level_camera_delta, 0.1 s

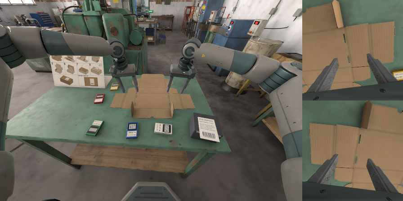R 150 396 510, -11 99 10, -99 -12 2, 78. L -133 396 518, 11 99 10, -99 11 3, 78. Base. Head 1 43. Camera 483, 0 69 73, 100 0 0

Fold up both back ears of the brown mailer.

R513524561512501494506 L491524561512499505506 B500500500
